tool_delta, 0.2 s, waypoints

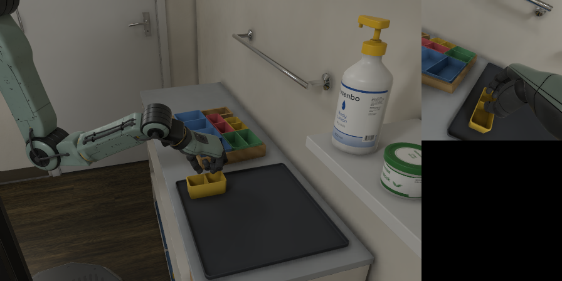R -23 593 885, 0 97 26, 97 -7 24, 19, tips 20 37 149, 31 75 150, 8 75 150, -13 49 79. Base. Camera 686, -1 49 87, 100 1 0

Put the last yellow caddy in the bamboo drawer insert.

R499500503500500500501t500500500i500500500m500500500r500500500 B500500500
